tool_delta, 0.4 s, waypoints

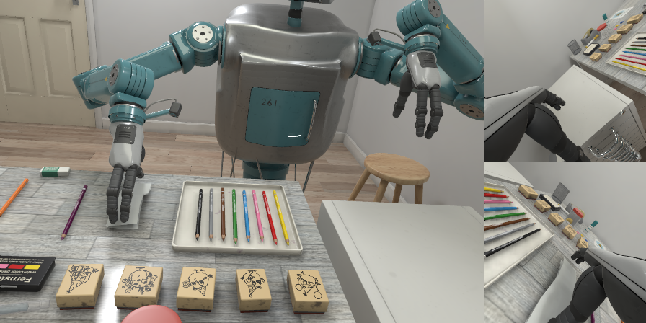R -173 364 580, 1 100 -3, 6 -3 -100, 96, tips 15 -34 109, 21 127 110, 4 128 111. L 362 213 714, 0 100 0, -5 0 100, 96, tips 15 12 123, 21 -106 124, 4 -106 125. Camera 380, 4 42 91, 100 -9 0

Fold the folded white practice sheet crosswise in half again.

R499502512500499500500t500500500i500500500m500500500 L500500500
